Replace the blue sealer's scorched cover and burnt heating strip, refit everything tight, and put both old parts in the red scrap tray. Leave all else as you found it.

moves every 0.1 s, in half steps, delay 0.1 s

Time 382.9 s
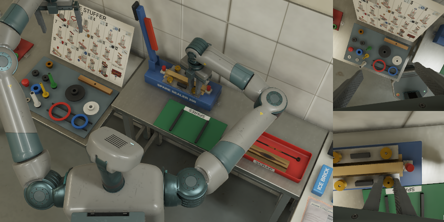C558 R526887521500600500558500419025e590834467 L398815542500600500600500501128e366769465

R499496498500650500500e498490501
R497496499500650500500
R497496499500650500500
R497496499500648500500
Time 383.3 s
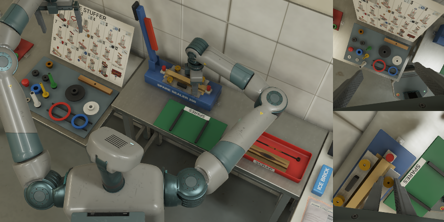C558 R526887521500600500479500402025e590832467 L398815541500600500600500501128e367769465

R499496498500648500500
R499496498500650500500
R499496498502650499500
R499496498502650499500e498488501
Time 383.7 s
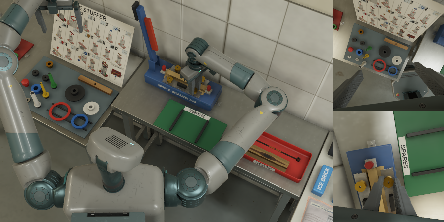C558 R526887521500600500413499450024e590832467 L398815542500600500600500501128e367769465

R499496498500650500500
R499496498500650500500
R499496498499650498500
R499496498499650498500
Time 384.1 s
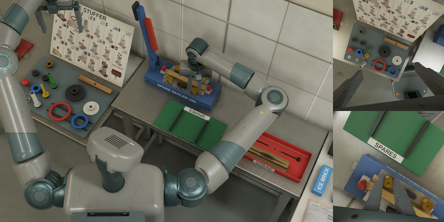C558 R526887521500600500405500531024e590831466 L398815541500600500600500501128e366769465

R499496498500650500500
R499496498500642500500
R499496498500602500500e493490505
R499496498500558500500
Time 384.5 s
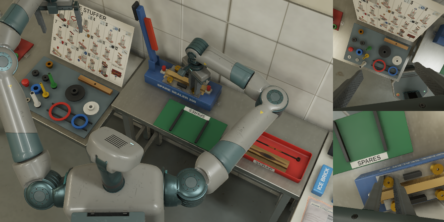C558 R526888521500600500457500590024e590830466 L398815542500600500600500501128e366769465

hold
hold
hold
hold
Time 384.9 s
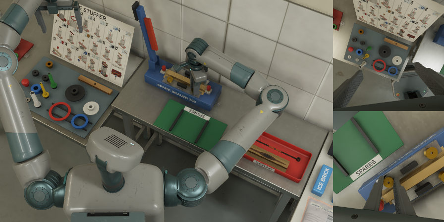C558 R526888521500600500472500596024e591829466 L398815542500600500600500501128e366769465

R499496498500454500510
R499496498500408500509
R499496498500370500500
R497500497499356498500
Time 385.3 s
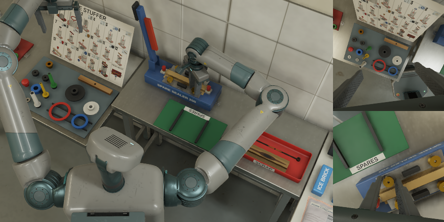C558 R526887521500600500439500579033e591830466 L398815541500600500600500501128e366769465

R497500497499352498500
R498500496500350500500e497506503
R499498498500350500500
R499498498500350500500
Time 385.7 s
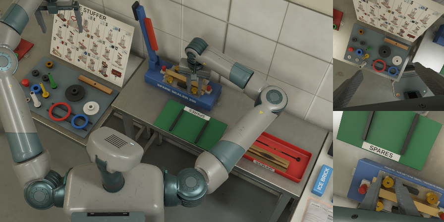C558 R525887521500600500400500508033e590831467 L398815542500600500600500501128e366769465

R499498498500350500500
R499498498500350500500
R499498498500350500500
R499498498500352500500e497506503
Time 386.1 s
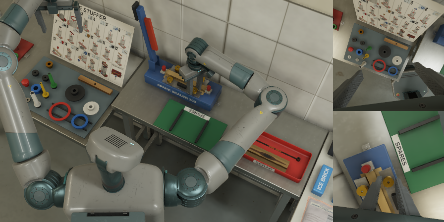C558 R525887521500600500427500431033e590832467 L398815542500600500600500501128e366769465

R499498498500352500500
R499496498500350500500
R499498498500350500500
R499498498500350500500e495502504
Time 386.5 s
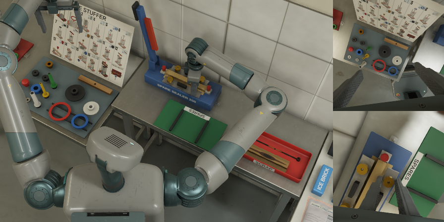C558 R526887521500600500502500400033e590833467 L398815541500600500600500501128e366769465

R499498498500350500500
R499498498500350500500
R499496498500350500500
R499498498500352500500
